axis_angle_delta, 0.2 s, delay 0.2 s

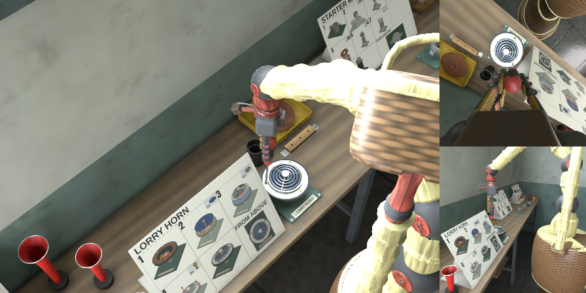R 521 162 250, -1 2 -100, -87 50 2, 30. Base. Camera -312 505 1552, 56 -14 -82, -34 -94 -7

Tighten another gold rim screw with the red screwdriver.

position: 0.0 0.1 0.4; rotation: 0.00 0.00 -1.00 23.0; gripper: 0.0
base: 0.0 0.0 0.0
